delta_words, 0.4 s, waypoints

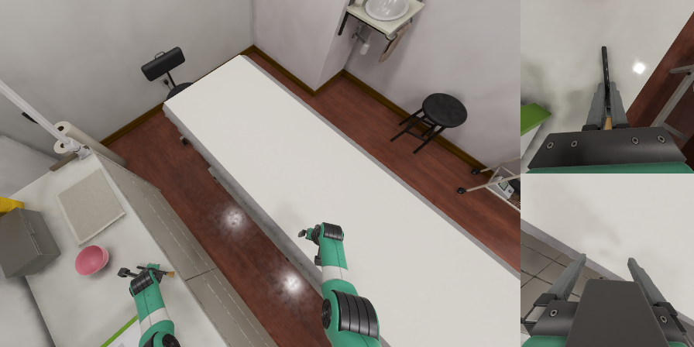R 210 861 44, 0 100 0, 95 0 -31, 80. L -438 896 -80, -37 93 6, 18 0 98, 9. Base. Camera 911, 0 93 36, 100 0 0

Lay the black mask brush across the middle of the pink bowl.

L left 49 up 52 away 9 tipaway 1 ccw 3 tipleft 2 close 8 B500500500
